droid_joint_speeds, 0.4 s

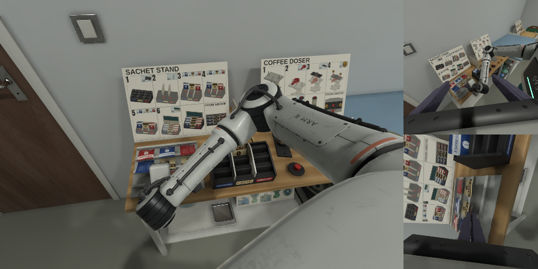R joints 76 20 -115 110 26 -97 38, 492 -130 48, 68 -30 -67, -61 27 -75, 3. L joints 68 44 -12 136 -76 90 25, 333 83 462, 34 -78 -53, -90 -44 7, 128. Torso joints 398. Base. Camera 139 -44 571, 60 -39 -70, -54 -84 0

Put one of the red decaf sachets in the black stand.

[0.01, -0.01, 0.02, 0.07, 0.02, -0.08, 0.01, 0.95, 0.00, 0.00, 0.00, 0.00, 0.00, 0.00, 0.00, 0.00, 0.000, 0.000, 0.000, 0.000]
